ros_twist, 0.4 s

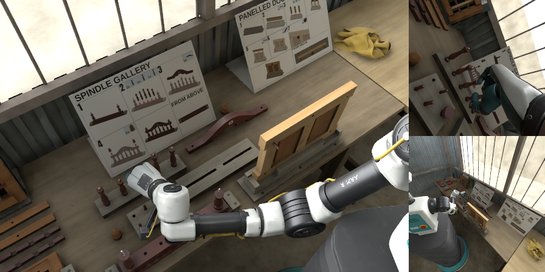R 565 -368 119, -5 -45 -89, 79 -56 24, 12, tips 18 28 106, 17 66 108, 6 43 74, -10 40 66, -22 39 59. Base. Camera 444 134 1051, -5 -57 -82, -99 10 0

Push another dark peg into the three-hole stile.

twist: {linear: {x: 0.057, y: 0.161, z: -0.100}, angular: {x: 0.49, y: 0.24, z: 0.16}}
gripper: {position: 0.012}
thumb: {thumb_x: 0.000, thumb_y: 0.000, thumb_z: 0.000}
index: {index_x: 0.000, index_y: 0.000, index_z: 0.000}
middle: {middle_x: 0.000, middle_y: 0.000, middle_z: 0.000}
ring: {ring_x: 0.000, ring_y: 0.000, ring_z: 0.000}
little: {little_x: 0.000, little_y: 0.000, little_z: 0.000}
cmd_vel: {linear: {x: 0.000, y: 0.000}, angular: {z: 0.000}}
